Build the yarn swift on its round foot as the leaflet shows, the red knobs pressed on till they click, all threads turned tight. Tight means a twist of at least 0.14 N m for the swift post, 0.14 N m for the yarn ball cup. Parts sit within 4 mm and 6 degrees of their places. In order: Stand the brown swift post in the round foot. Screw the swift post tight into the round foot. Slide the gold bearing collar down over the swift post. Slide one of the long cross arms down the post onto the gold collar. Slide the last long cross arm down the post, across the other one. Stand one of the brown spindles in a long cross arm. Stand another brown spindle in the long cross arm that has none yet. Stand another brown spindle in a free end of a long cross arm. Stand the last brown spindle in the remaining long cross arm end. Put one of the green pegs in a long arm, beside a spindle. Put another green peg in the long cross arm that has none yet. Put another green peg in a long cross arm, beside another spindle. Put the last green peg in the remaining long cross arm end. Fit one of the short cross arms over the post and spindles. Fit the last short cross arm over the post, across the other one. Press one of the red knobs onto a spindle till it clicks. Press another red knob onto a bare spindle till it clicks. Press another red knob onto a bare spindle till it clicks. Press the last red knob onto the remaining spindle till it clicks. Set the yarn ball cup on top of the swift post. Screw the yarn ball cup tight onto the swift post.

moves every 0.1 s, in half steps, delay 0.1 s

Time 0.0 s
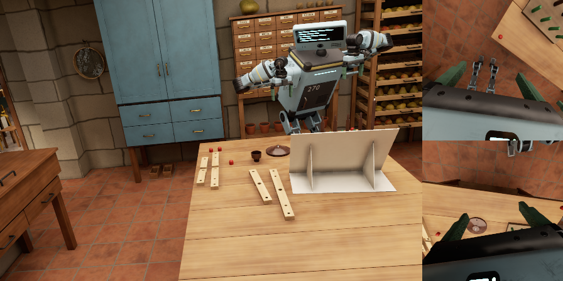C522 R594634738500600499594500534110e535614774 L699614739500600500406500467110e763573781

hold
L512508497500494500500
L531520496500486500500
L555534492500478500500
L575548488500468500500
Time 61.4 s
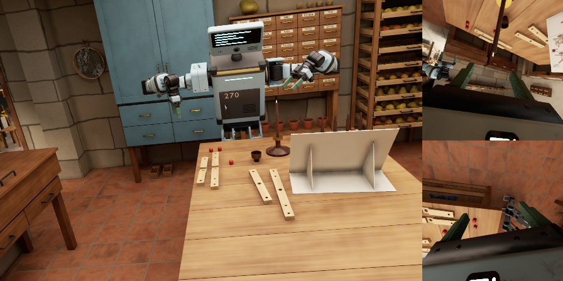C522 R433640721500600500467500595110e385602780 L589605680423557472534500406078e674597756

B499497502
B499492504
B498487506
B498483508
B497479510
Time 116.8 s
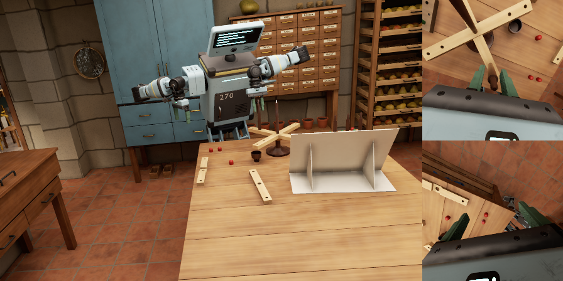C522 R444640694500600500439500580110e380602735 L552637696504596474401500489034e622572737

L499424510e500460521
L510422507501496502510e506460527
L529430500501486504500
L558454486502480507500
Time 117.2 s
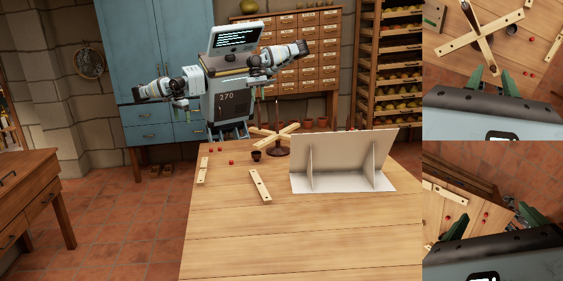C522 R443640694500600500439500580110e380602735 L553621697503597474401499486044e622564741

L588488470502478507500
L608514460503480505500
L615524458503484505500
L614528455503486503500e548532534
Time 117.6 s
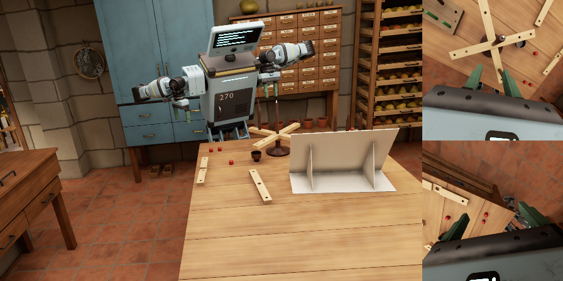C522 R444640694500600500439500580110e380603735 L573619691502597476404495471044e633567748

L612530455503486503500
L612532455502486501500
L612534455502488501500
L613532453501488498500
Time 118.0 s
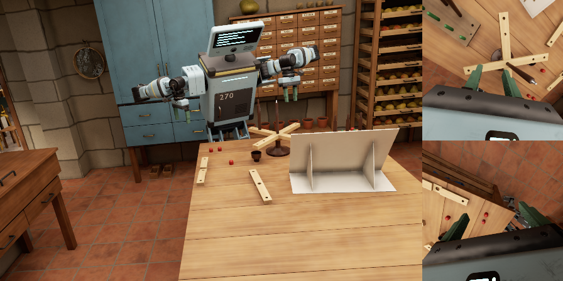C522 R443640694500600500439500580110e380602735 L597626681503598479408494461044e642575754

L610532454501486498500e508520500
L610534454501484496500
L610534454499484496500
L608538455498484493500
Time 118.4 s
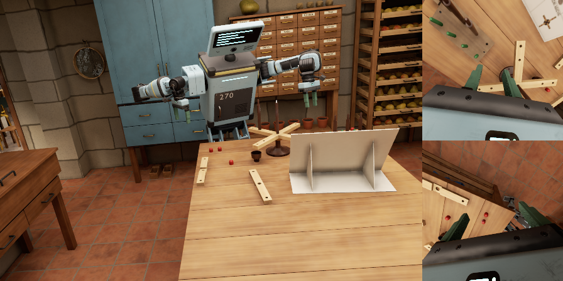C522 R443640694500600500439500580110e380602735 L622633671506598481413496452044e644580755

L606538459497484491500
L591534467497486491500
L568526475496488493500
L543516484497492495500
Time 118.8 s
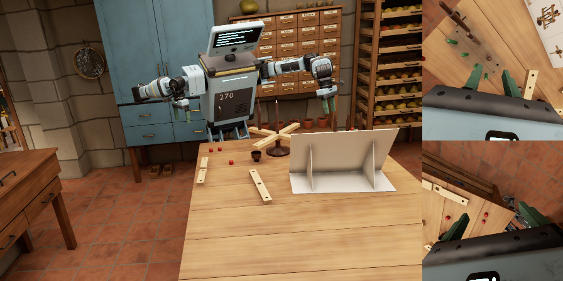C522 R444640694500600500439500580110e380602735 L643641663513597480418499442044e643586752

L517506493
hold
L499498498
hold
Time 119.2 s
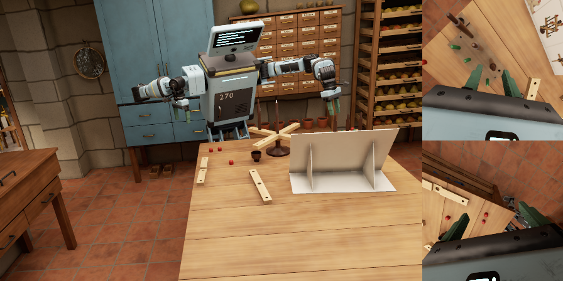C522 R444640694500600500439500580110e380602735 L647642661515597480420500440044e642587750

hold
hold
L499522498
L500546494
L504562493
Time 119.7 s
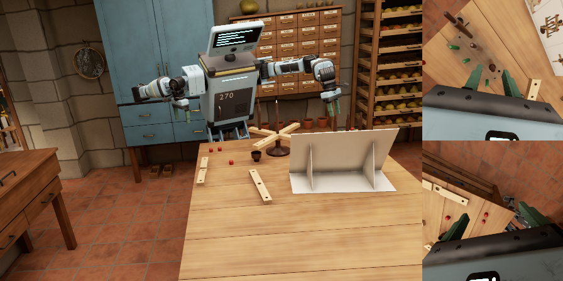C522 R443640694500600500439500580110e380602735 L647645661515597480420500440044e642588750

L505564491
L504562493
L504552495501500498460e493516489
L503530497501500498460
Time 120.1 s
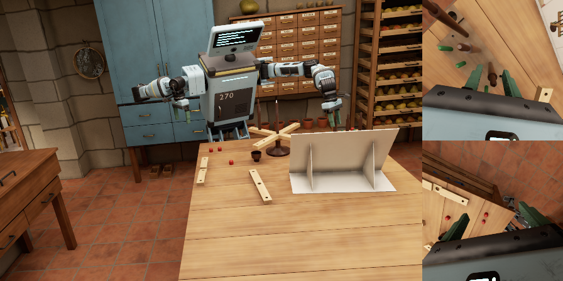C522 R444640694500600500439500580110e380602735 L648659659515597480420500440044e641595747

L501510498500500500460
L500500500500500500472
hold
hold
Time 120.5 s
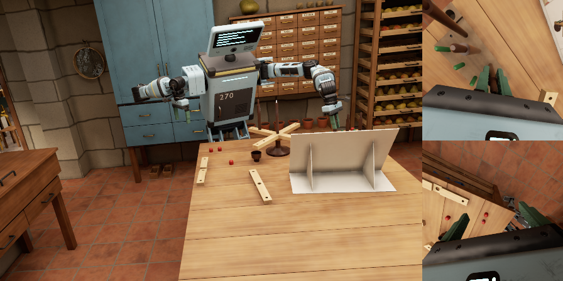C522 R444640694500600500439500580110e380602735 L648661659516597480420501440017e641596746

L500498500
L500482500
L496460501
L475440499500504500500
L449430497501510502500
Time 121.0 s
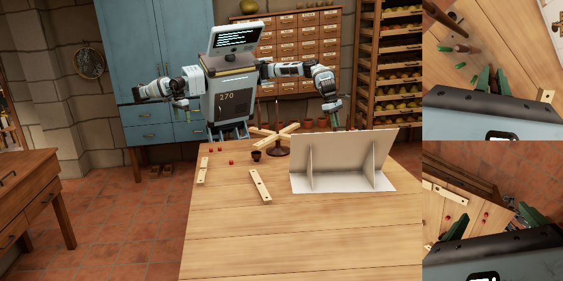C522 R444640694500600500439500580110e380602735 L648657659516597480420501440017e641594747

L425424494504514501500
L410426494504514501500
L400432493502516501500
L395440493502518501500
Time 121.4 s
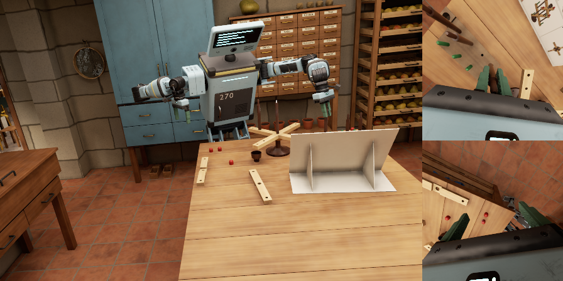C522 R444640694500600500439500580110e380602735 L633641658514597480415501448017e638586745

L392450492504520499500
L388458491504520499500
L386468490502522501500e453474469
L384476490500522500500
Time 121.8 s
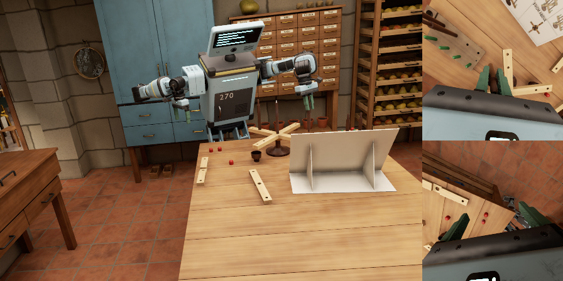C522 R444640694500600500439500580110e380602735 L609630656511597481408503461017e630580740

L382484489500520500500
L381492487499520502500
L379500486498518501500
L381504485498516501500
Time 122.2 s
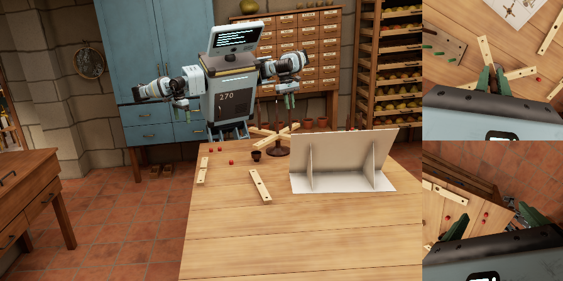C522 R444640694500600500439500580110e380602735 L584626654508598479403503476017e618577733

L386510484495514503500
L391514486495512503500
L416514489496508501500e443500481
L442510493496504501500
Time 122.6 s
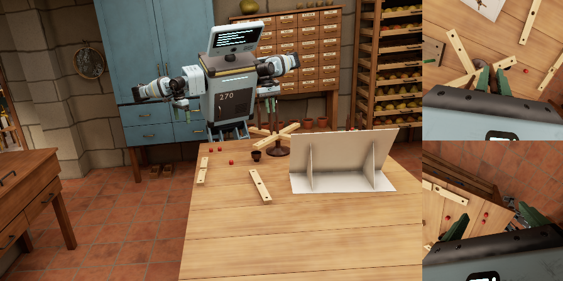C522 R443640694500600500439500580110e380602735 L558628651504597476401501486017e603578726

L470504495498502501500
L490502499
hold
hold
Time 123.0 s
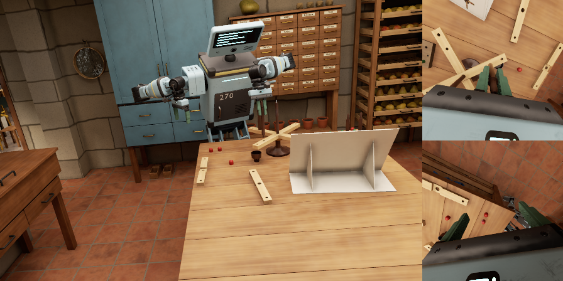C522 R443640694500600500439500580110e380602735 L550630650503597474401500488017e598578724

L501508502
L502518507498500499500
L503520505
L502516501
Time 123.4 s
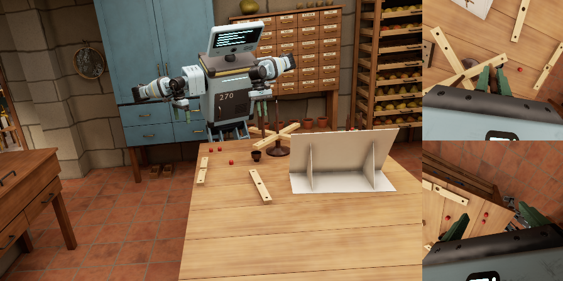C522 R443640694500600500439500580110e380602735 L550632651504596474401500488017e599578724

L500514500
L498514499
L500514500
L500514500
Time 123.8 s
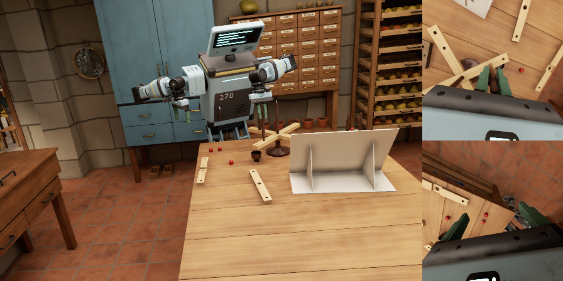C522 R443640694500600500439500580110e380602735 L550635651504596474401500488017e600580724

L500514500
L500514500
L500510500
hold
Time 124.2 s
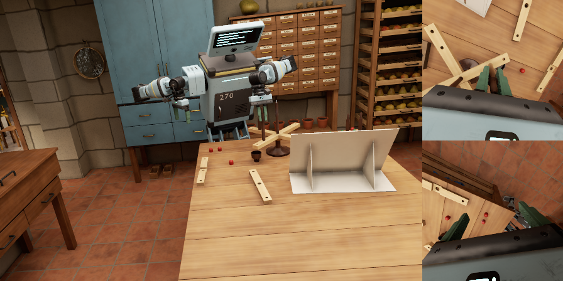C522 R444640694500600500439500580110e380602735 L550638651504596474401500488017e600581724

hold
L500500500500500500517
hold
hold
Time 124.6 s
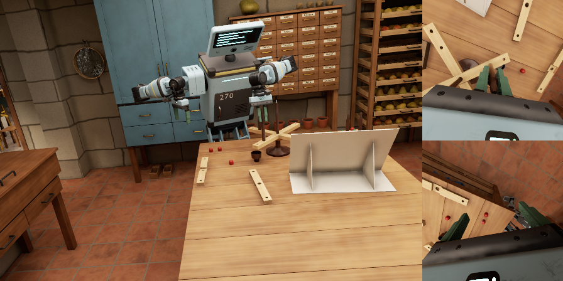C522 R444640694500600500439500580110e380602735 L550639651504596474401500488025e600582723

hold
L500496500
L499476504
L498454506
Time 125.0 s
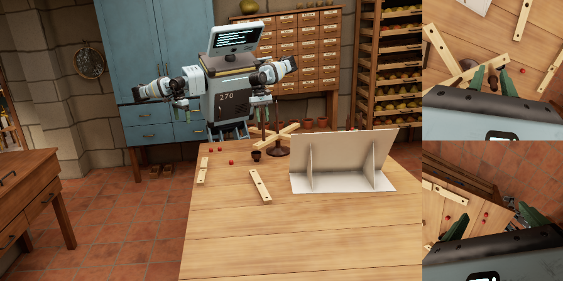C522 R444640694500600500439500580110e380602735 L550638651504596474401500488034e600582724

L499434510
L501422511500500500510
L517422513502492501500
L538436514503482503500
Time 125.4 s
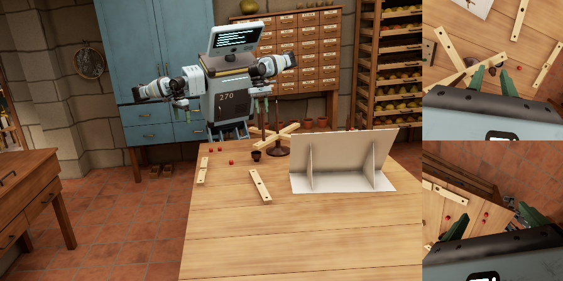C522 R443640694500600500439500580110e380602735 L550625653504596473401501488042e600575725

L574466512503478503500
L603500511503476503500
L619520507503476503500
L619528507501478502500e570510530
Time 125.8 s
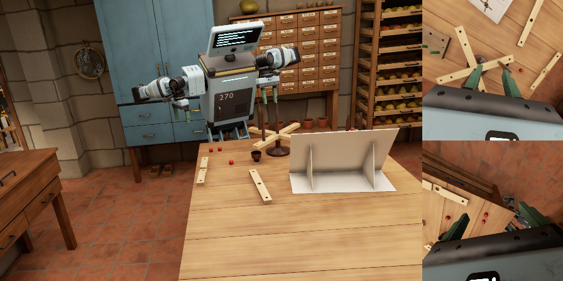C522 R443640694500600500439500580110e380603735 L565617655506597476404499473044e609572730

L617532506501480502500
L615532506499480502500
L618534504499480502500
L618534503499480502500
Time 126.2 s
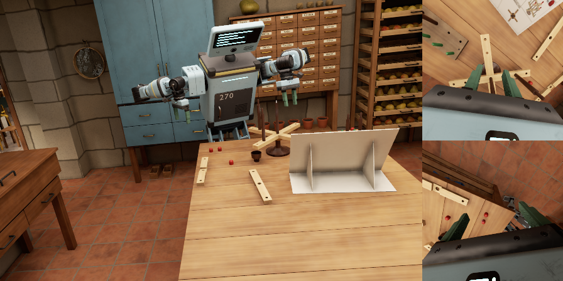C522 R443640694500600500439500580110e380603735 L591624657507597478409497458044e624575737

L618534504500478500500
L618534504500478500500
L616532504500480500500
L618532504501478498500e523514520
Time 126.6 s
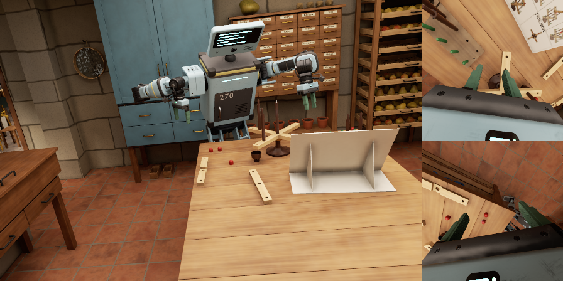C522 R444640694500600500439500580110e380603735 L617631657510597479417496444044e634581743

L619528507501478496500
L619526509501478496500
L614528510499476496500
L608526510499478496500
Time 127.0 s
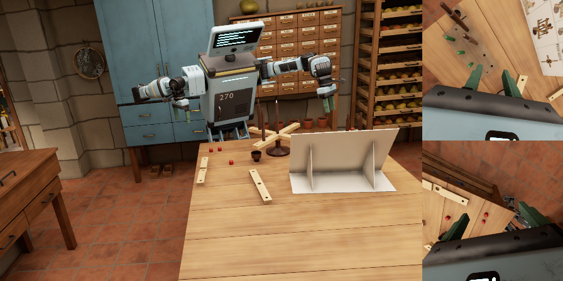C522 R443640694500600500439500580110e380603734 L643637659514597482427498431044e639585746

L588518508499482496500
L561514506499488496500
L530506503
L510502501501498498500
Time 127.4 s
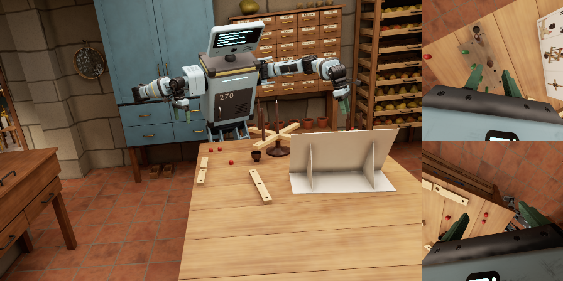C522 R444640694500600500439500580110e380603734 L662642660519597483437499422044e639589746

hold
hold
hold
hold
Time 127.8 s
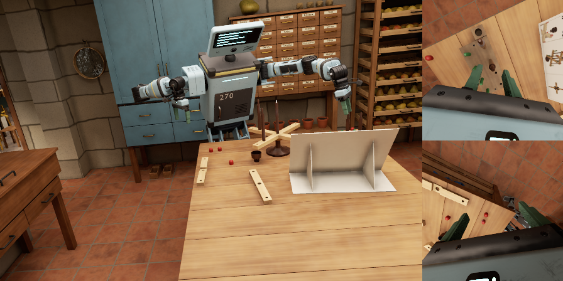C522 R443640694500600500439500580110e380603734 L663642660520597484438500422044e639589746

L501524498
L504548495
L508562494
L508562494
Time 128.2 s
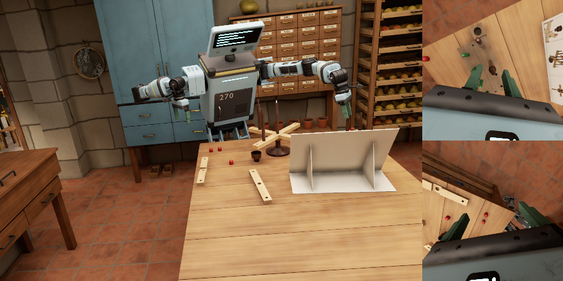C522 R443640694500600500439500580110e380603734 L664649660520597484438500422044e639592745

L506562495
L504554495500500500460
L503532497500500500460
L501510498500500500460
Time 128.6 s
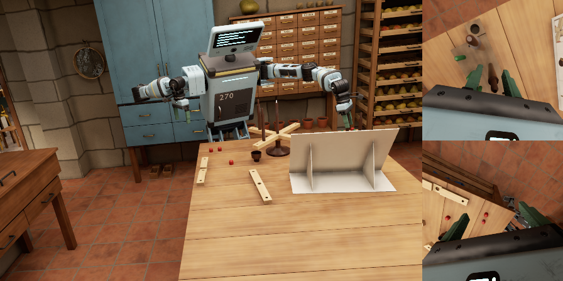C522 R444640694500600500439500580110e380603734 L665661659520597484438500422035e637598743

L500498500500500500472
hold
hold
L500496500
L500478500
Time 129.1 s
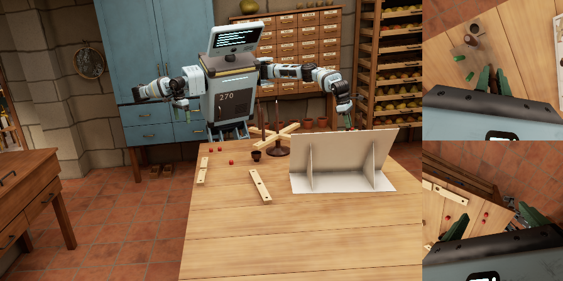C522 R443640694500600500439500580110e380603734 L665662659520597484438500422017e637599742

L494456498500502500500
L464438493502516499500
L428432489502532499500
L404434485502540499500e498452506
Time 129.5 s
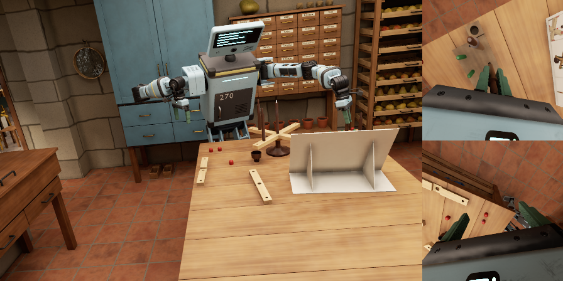C522 R444640694500600500439500580110e380603734 L662653658520597484434501425017e637595743

L390444485504540501500
L379454484503540503500
L373464484503538503500
L372464482501536502500
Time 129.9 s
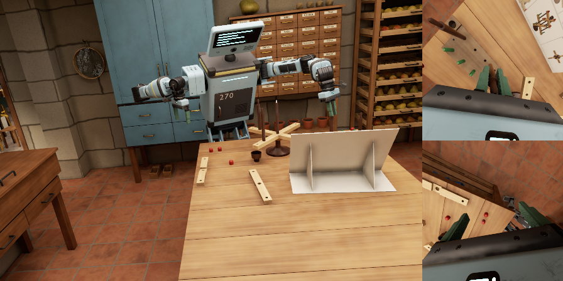C522 R443640694500600500439500580110e380602735 L639641655514597481415502448017e636586743

L372466482499536502500
L374468481498534501500
L382472481498534501500
L403480483498528501500
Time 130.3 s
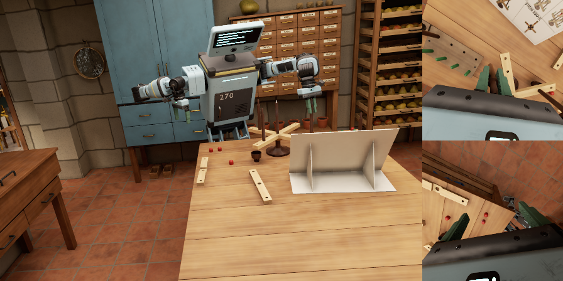C522 R443640694500600500439500580110e380602735 L611633651508597477404501473017e629582738

L431488487496520501500
L464494493498510501500
L490498497499504502500
hold
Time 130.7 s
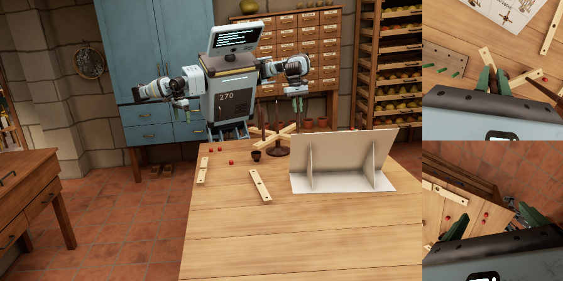C522 R443640694500600500439500580110e380602735 L595630648504597475401501488017e623581734

hold
hold
hold
L500508506498500499500
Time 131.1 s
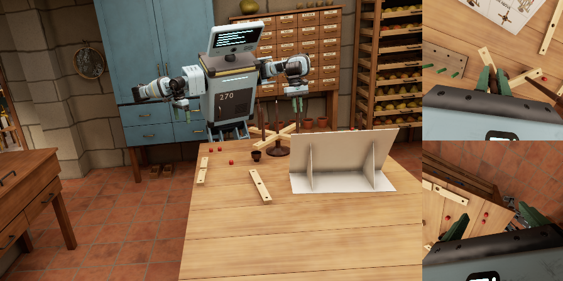C522 R443640694500600500439500580110e380602735 L595630648503597475401500489017e623581734

L498514512497500497500
L499516510e510500507
L499514504e503498503
L500514500
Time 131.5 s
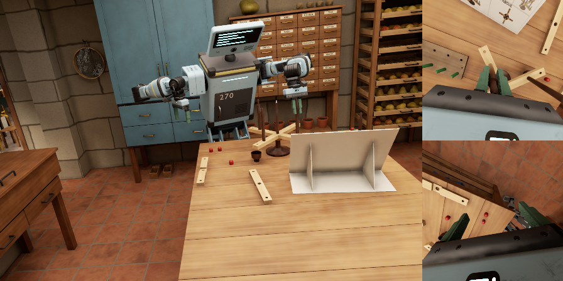C522 R444640694500600500439500580110e380602735 L595633650504596473401501489017e625582735

L500516500
L500514500
L500514500
L500514500
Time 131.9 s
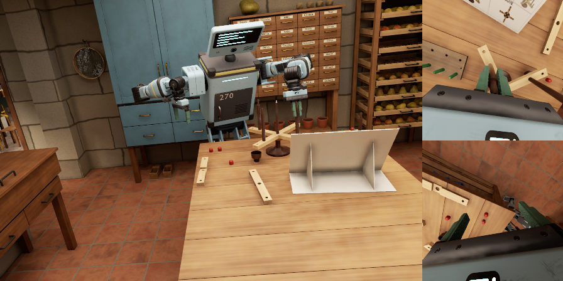C522 R444640694500600500439500580110e380603734 L595636650504596473401501489017e625583735

L500514500
L500510500
hold
hold
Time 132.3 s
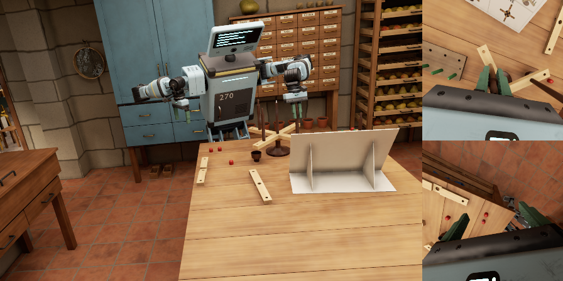C522 R444640694500600500439500580110e380603734 L595639650504596473401501489017e626584735

hold
L500500500500500500517
hold
hold
hold
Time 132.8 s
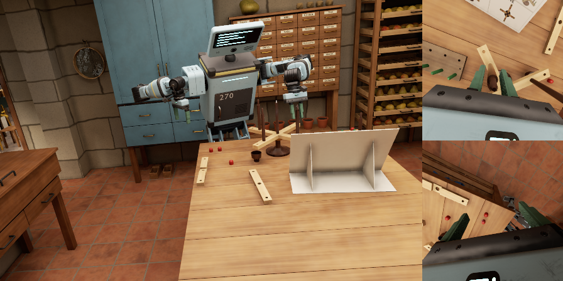C522 R444640694500600500439500580110e380603734 L595639650504596473401501489034e626584735

L500488500
L499466504
L498442508
L499426510
